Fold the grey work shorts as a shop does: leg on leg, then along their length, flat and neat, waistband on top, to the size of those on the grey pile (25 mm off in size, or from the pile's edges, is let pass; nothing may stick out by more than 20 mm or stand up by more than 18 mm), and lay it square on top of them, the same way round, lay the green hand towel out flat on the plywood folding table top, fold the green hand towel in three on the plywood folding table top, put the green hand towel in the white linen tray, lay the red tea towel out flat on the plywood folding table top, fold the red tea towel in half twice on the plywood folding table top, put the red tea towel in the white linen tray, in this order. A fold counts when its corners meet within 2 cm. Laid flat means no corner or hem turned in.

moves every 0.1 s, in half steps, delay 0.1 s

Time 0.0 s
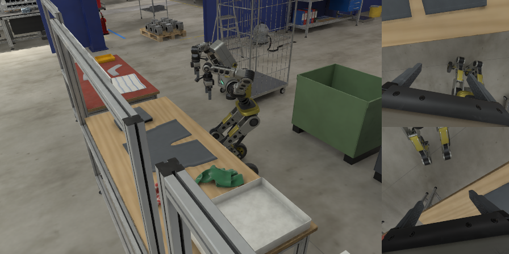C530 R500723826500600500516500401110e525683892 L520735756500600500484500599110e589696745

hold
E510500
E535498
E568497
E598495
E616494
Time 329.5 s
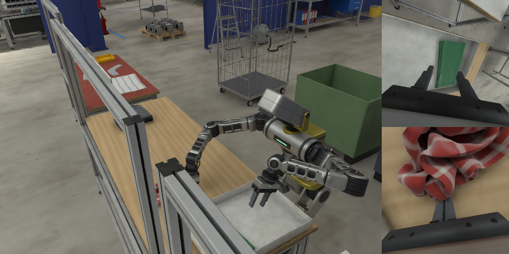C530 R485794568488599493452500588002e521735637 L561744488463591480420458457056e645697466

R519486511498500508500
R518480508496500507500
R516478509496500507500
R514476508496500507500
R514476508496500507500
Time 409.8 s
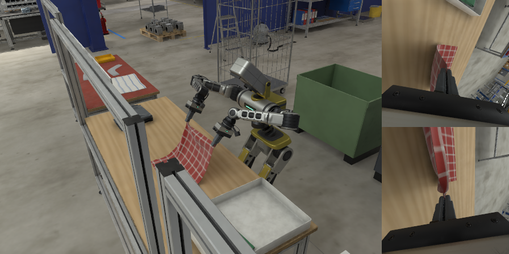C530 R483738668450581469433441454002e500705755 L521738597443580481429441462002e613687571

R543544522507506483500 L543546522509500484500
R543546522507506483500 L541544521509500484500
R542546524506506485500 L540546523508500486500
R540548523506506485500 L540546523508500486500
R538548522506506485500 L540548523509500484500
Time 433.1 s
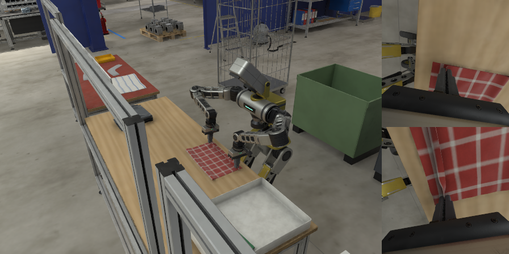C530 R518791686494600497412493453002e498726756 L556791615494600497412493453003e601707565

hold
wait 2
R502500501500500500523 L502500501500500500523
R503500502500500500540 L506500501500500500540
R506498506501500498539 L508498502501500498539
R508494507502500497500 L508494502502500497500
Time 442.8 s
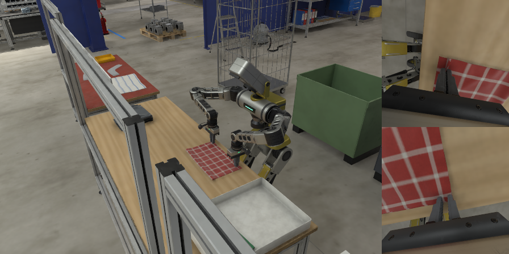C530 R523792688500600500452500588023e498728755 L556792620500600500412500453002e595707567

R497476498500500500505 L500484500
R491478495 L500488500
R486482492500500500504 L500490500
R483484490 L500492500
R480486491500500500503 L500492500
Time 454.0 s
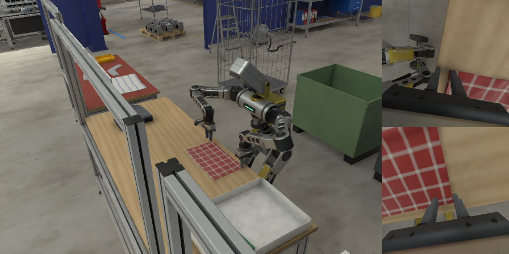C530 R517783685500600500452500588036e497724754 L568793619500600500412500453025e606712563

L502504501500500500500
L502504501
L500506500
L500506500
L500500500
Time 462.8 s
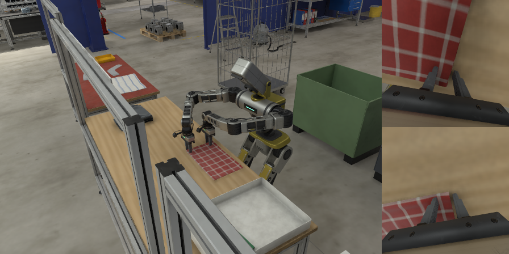C530 R482794667501600497452503588036e491729739 L516794686502600497452504588036e554727628

R500508500 L500508500e502512497
R500500500 L500500500e500500500
hold
hold
hold
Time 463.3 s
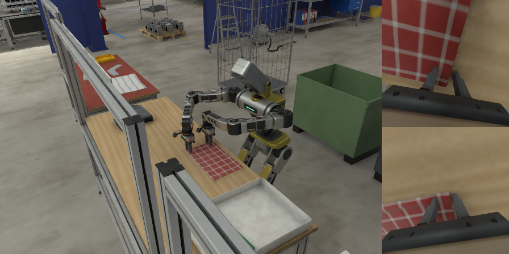C530 R482794667502600497452503588036e491729739 L516794686502600497452504588036e554727628

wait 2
R500502500
R500504500 L500504500
L500506500
R500506500 L500508500
R500506500500500500496 L501508498500500500495
R501506498
R501508498500500500493 L502506497500500500495
R501508498
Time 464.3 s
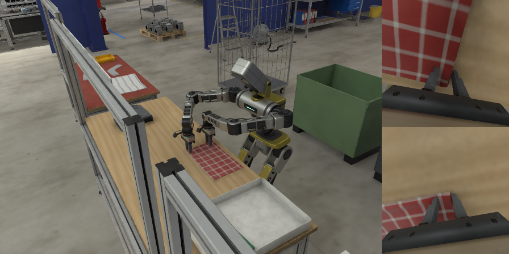C530 R482794666501600496452504588027e491729739 L517794686502600496452504588027e554727628

R501506498500500500493 L501506496502500501494
R502506497 L502506494
R501508498503500499497 L503508495501500498496
R502508497 L503506495
R501506498502502501494 L502506494500500500495
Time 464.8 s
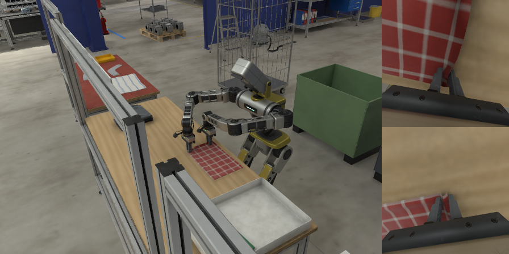C530 R482794666501600497452504588017e491729739 L517794685502600497452503588017e554727626

R502506497500500500500 L502506494
R501508498500500500497 L502508494500500500496
R502506497 L502508494
R502508497501500498495 L503506492498500499495
R503508495 L504506491498500499495
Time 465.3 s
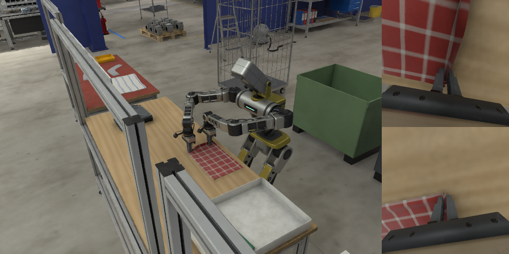C530 R483794665501600496452504588005e491730738 L518793684501600497452503588004e554727625

R505508493 L504508491
hold
hold
hold
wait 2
R505488489503500502500 L506488487503500499500
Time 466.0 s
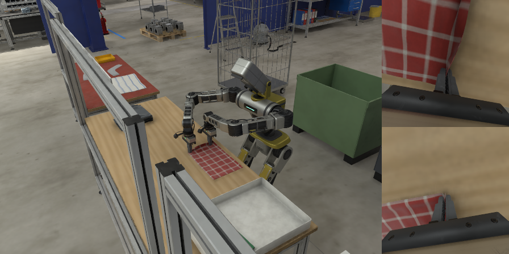C530 R484794664502600497452504588005e491730737 L518794683501600497452503588003e554727624

R512468479505500503500 L511468476504500501500
R515456474505502503500 L514456473504500501500
R515456474504502501500 L515454474
R514456473 L515458474502500501500
R515458471 L515458471
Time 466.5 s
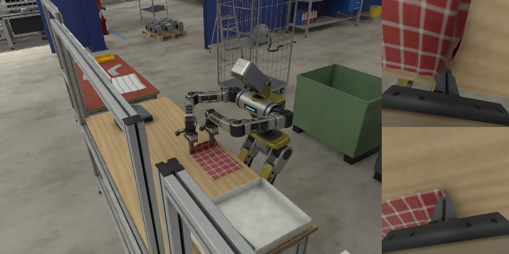C530 R487784658500600500453500588005e490726730 L522784677501600500452500588003e556722615

R518460471 L516460470
R519460469 L518460471
R517462468 L519462469
R517464468 L518462466
R519464465 L519466465
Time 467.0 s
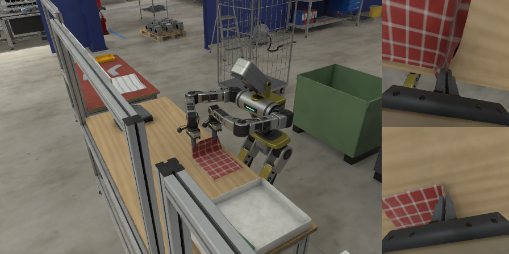C530 R492773649500600500453500588005e490722722 L526773668500600500452500588003e560716606

R520466463 L519466465
R520468463 L520468463
R520470463 L520470463
R522472461 L522472461
R523474460 L523474460
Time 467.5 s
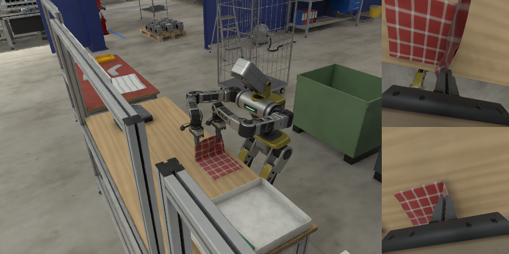C530 R498764639500600500453500588005e492717712 L532764658500600500452500588003e566711596

R524476458 L524474458
R522478461 L522478461
R513486477 L511488476
R505496493 L503496492
hold
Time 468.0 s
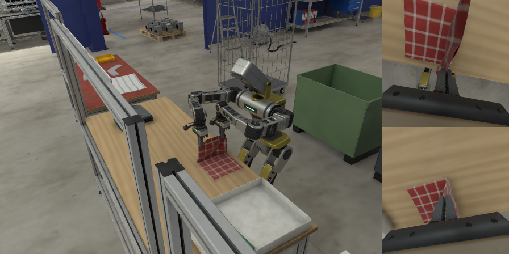C530 R503758630500600500453500588005e496714701 L537758649500600500452500588003e573709587

hold
hold
hold
R499502497 L502502497
R510504482 L511504484
R519508465 L520508468
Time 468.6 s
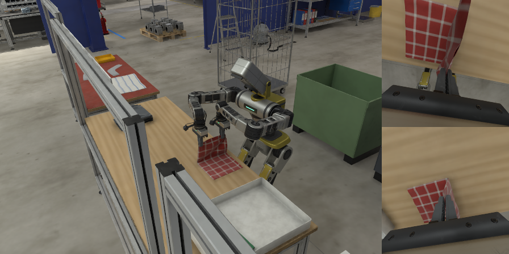C530 R503759630500600500453500588005e496714701 L537758649500600500452500588003e573709587

R524512458 L526512459
R524516458 L526516459
R523518460499500502500 L523520463
R522522461 L520522463
R519526465 L519526465
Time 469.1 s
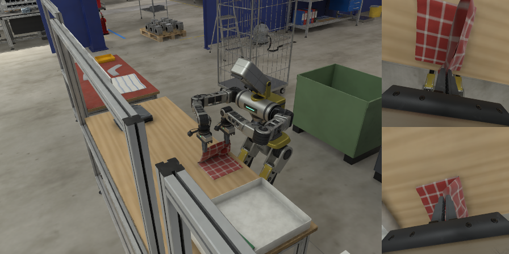C530 R509763619500600500453500588005e501715691 L544763638500600500452500588003e582712578

R517530468 L518532466
R516534470 L519534469
R518536471 L518536471
R516536472 L516536472
R515538471 L516536472
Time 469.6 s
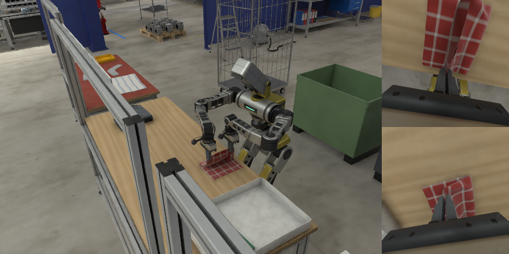C530 R514772610500600500453500588005e506719682 L549772629500600500452500588003e591717572

R515538471 L515536471
R515538474 L516538472
R515538474 L515538474
R515538474 L515538474498500499500
R514538473 L514538473
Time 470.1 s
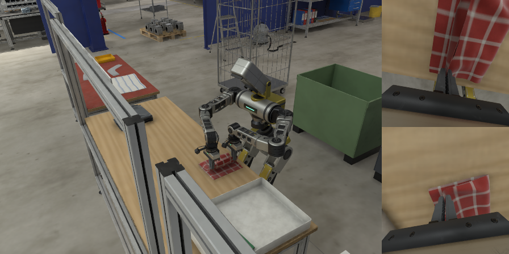C530 R518783602500600500453500588005e513724675 L553782622500600500452500588003e600723568

R511536476 L513536477
R507524486 L509524487
hold
hold
hold
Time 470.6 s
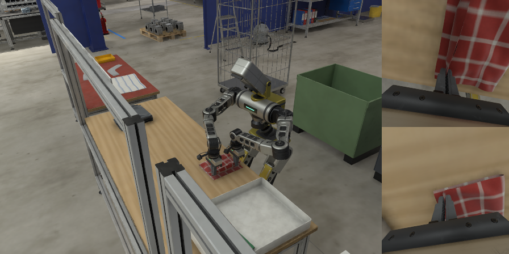C530 R520789598500600500453500588005e519728670 L555789618501600500452501588003e605727566

R497500505 L498500499
R494500508 L498502499e502492497
R493502510500498500500 L499506497502500501500
R494502508 L501508498
R497506505501500498500 L501510498
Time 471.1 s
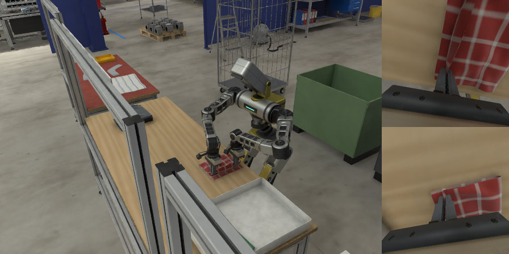C530 R519789600499600500452500588005e517728672 L555789617500600500452500588003e605726566

R498510503 L500510500
R499512502 L500508500
R497510501 L500508500
R497508501
R500506500
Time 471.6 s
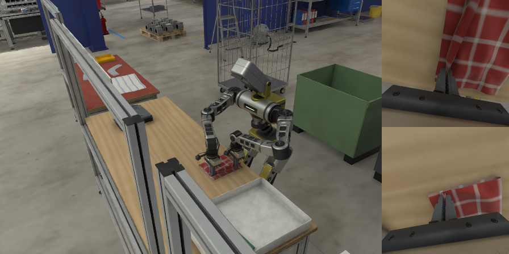C530 R519791601500600500452500588005e516729672 L555792617500600500452500588003e605727566

hold
hold
hold
R502500494499500502510 L503502495500500500508
R504500491499500502518 L506502492500500500519
R505502489 L507500490
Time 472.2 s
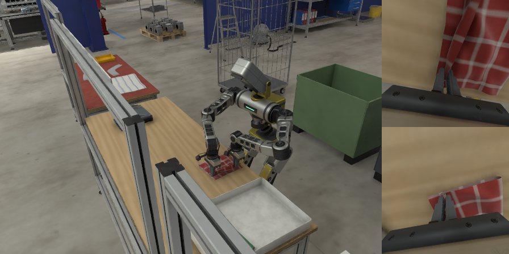C530 R519791600500600500452500588005e516730672 L555792617500600500452500588008e606727566

R507500490500500500511 L505500489499500502511
R507500490 L505500489
R505500489500500500511 L505500489500500500512
R505500489 L505500489
R507500490500500500511 L505500489500500500511
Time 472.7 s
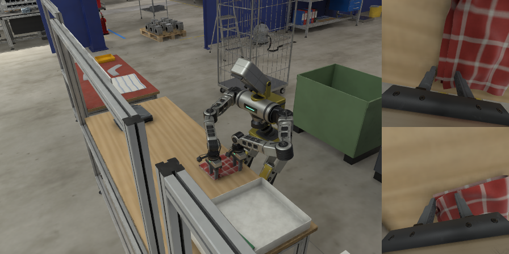C530 R520792597500600500452500588045e520730669 L557792614500600500453500588045e609727565

R506500492 L507500490
R506500492 L506500492
R505500493 L503500495
hold
hold
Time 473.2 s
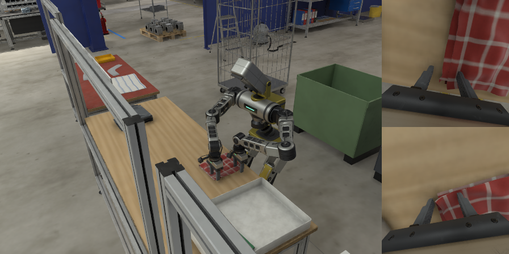C530 R522792595500600500452500588056e523730667 L558792612500600500453500588056e612727564

L500502500
L501504498498500499500
L502504497
L503502495
L505500493
L505500493
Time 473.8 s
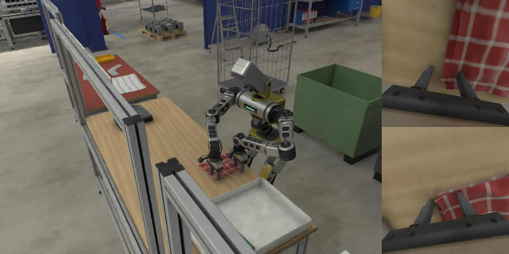C530 R522792595500600500452500588056e523730667 L559792611500600499453501588056e612727564

L505500493
L505500493
L505500493
L503500492
L503500492
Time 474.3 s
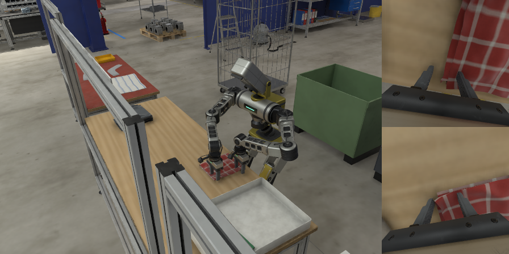C530 R522792595500600500452500588056e523730667 L560792609500600499453500588056e615727564

L503500495
L502500497
hold
hold
hold
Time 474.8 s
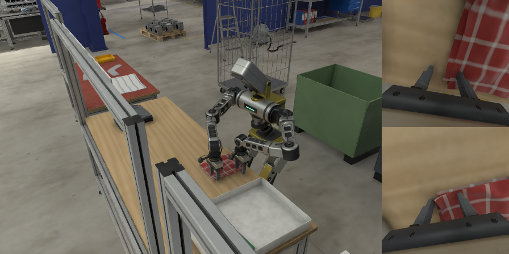C530 R522792595500600500452500588056e523730667 L561792608500600499453500588056e616727563

R502496497500502500497
R505494493500502500494
R507494490
R507498490500500500496
R507500490
R510502490
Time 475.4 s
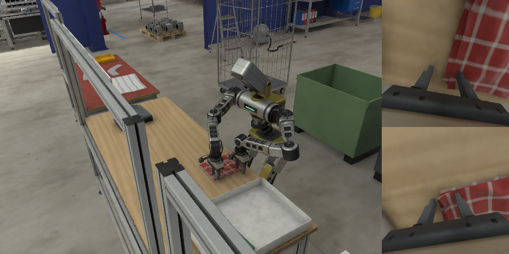C530 R523791593500600500453500588046e526729665 L561792608500600499453501588056e616727563

R506504492
R503508495
hold
R500502500500500500497
hold
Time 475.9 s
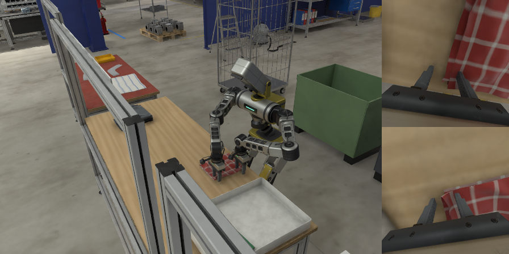C530 R524792591500600500453500588046e530730663 L561792608500600499453501588056e616727563

hold
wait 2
R500500500500500500497 L498502503500500500494
R499502502500500500493 L497502505500500500488
R498502503 L497502505
R498500506500498500496 L498502506503498499495
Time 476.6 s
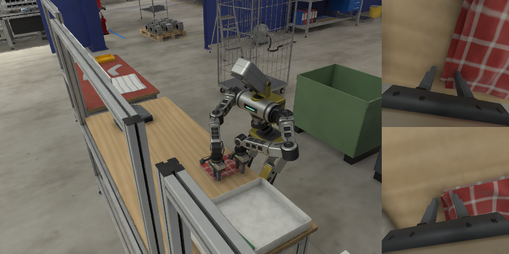C530 R524792592500600500453500588036e529730663 L560793608500600499453500588044e615727563

R499500504 L498502506
R498500503501500498496 L497500505500500500494
R498500503 L495500507
R498500503500500500493 L495502507500500500494
R498500503 L495502507
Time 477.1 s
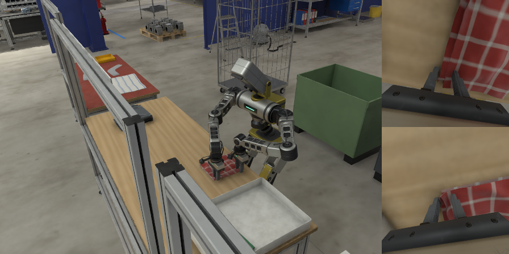C530 R524792593500600500452500588028e527730664 L559793610500600500452500588033e614727564

R497500505500500500497 L497500505500500500491
R497500505 L497500505
R497500505500500500494 L497502505500500500496
R499500504 L498502506
R497500505500500500497 L498500506500500500494
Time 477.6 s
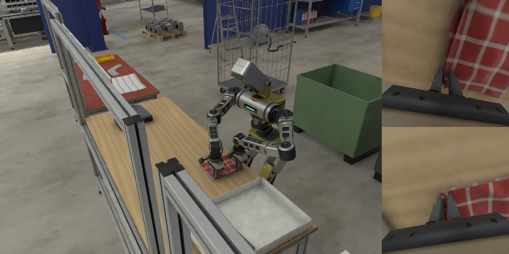C530 R523792594500600500452500588012e525730666 L558793612500600501452500588014e612727564

R497500505 L495500507
R497500505500500500495 L495502507500500500495
R499500504 L497502505
R498502503 L499502504
R496504502
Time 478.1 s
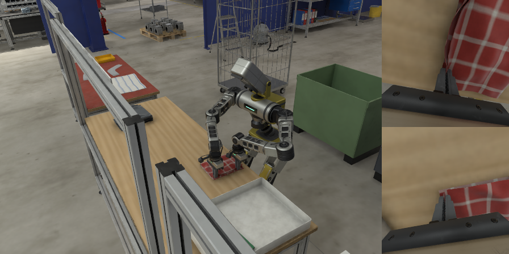C530 R523791595500600500452500588003e523730667 L558793613500600501452500588003e610728565

hold
hold
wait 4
R498496503 L498490503
R495488507500502500500 L497480505498502499500
R494482508 L494476508
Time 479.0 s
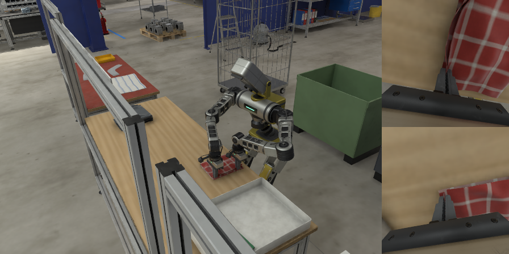C530 R522791596500600500452500588003e522729668 L557792614500600501452500588003e610727565

R493480510 L495476511
R494480513 L495478511
R494480513 L494480513
R491480513 L493480514
R494482513 L493480514
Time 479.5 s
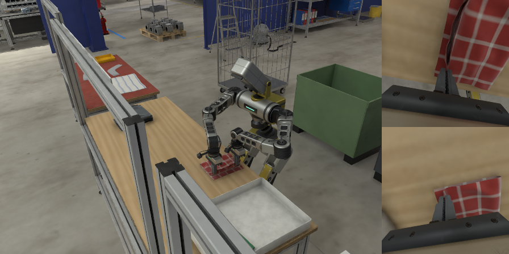C530 R521786599500600500453500588003e518727671 L556786617501600500453501588003e606725565

R496490509 L494488508
hold
R500500500
hold
hold
R495488507 L497490508
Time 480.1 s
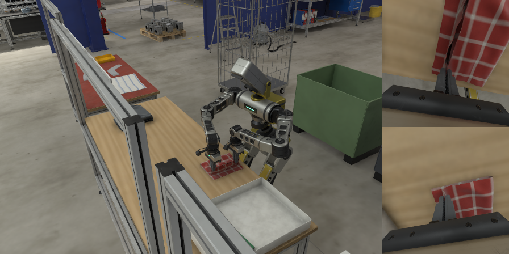C530 R520783601500600500453500588003e515725673 L555783619501600500453501588003e604724566

R489472519 L489472519502500501500
R484462530 L485462529
R483460532 L483462532
R482462534 L483464532e465472515
R481464535 L482466534500498500500e463474518
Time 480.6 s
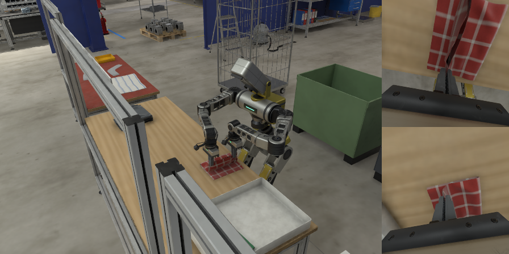C530 R517776606500600500453500588003e510721678 L552776624500600500453500588003e598720568

R480468537502498501500 L481468538
R480470537 L481470538
R480472537 L478470539
R478472539 L477472540
R479474541 L479474541
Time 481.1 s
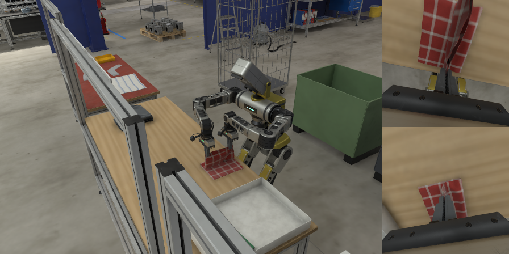C530 R511767616499600500452500588003e502717688 L547767634500600500452500588003e587714575

R479476541 L479476541
R477478540 L478478543501500503500
R476480542 L478480543
R483486532 L483486532
hold
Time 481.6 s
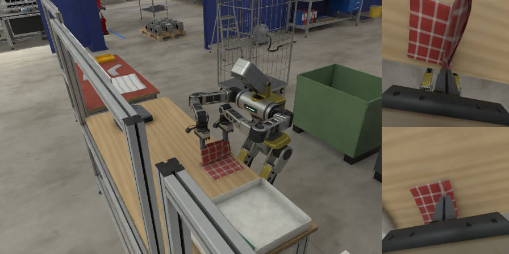C530 R505760628500600500452500588003e497714699 L541760646499600500452500588003e577710583

R500498500
L501500498
hold
hold
hold
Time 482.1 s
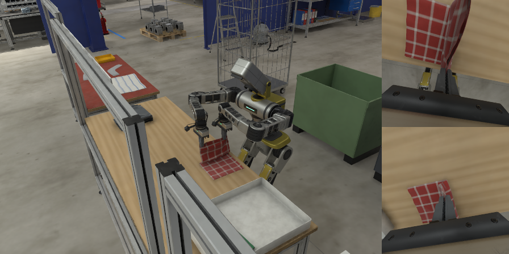C530 R504759629500600500452499588003e496714700 L540759648499600500452499588003e576710585

hold
hold
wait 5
R499500502 L499498502
R493496510 L495494511501500498500
R488490521498502499500 L489490519
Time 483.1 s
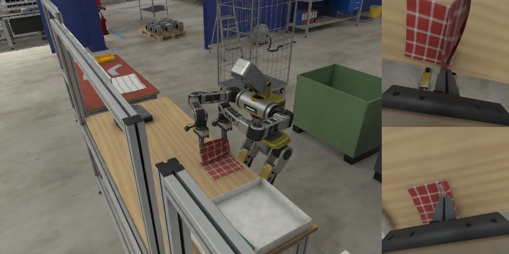C530 R504759629500600500452500588003e496714700 L540759647499600500452499588003e575710585

R485490526 L486490524499502497500
R485494526 L487494525
R486500527 L487500525
R486502527 L486502527
R486506527 L485506526
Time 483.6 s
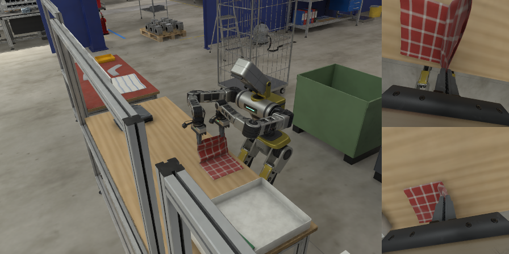C530 R500758636500600499453500588003e494714707 L536758654501600500453500588003e570709591

R489508524 L487508523
R493506514 L493506514
hold
hold
hold
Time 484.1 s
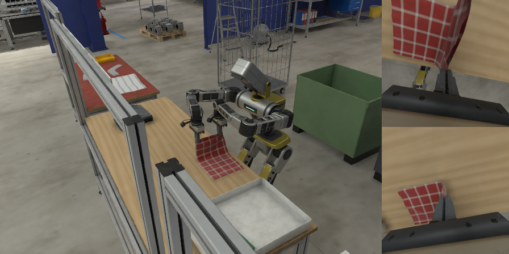C530 R498759641500600500453500588003e492715712 L534759659501600500453500588003e567709595

hold
hold
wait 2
R509498480 L510498482
R519494462 L519494465
R523494455 L523494455
